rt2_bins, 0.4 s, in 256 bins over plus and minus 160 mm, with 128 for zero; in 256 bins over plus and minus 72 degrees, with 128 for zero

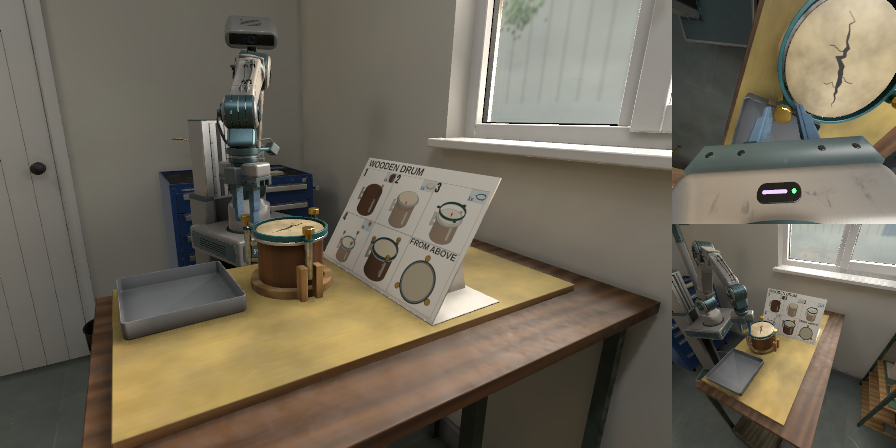R 454 -291 1036, 0 0 -100, 98 18 0, 34. Base. Camera 1157 -790 1252, -64 72 -27, 75 66 0

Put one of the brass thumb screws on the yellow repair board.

0 128 128 128 128 127 37 224 128 128 128
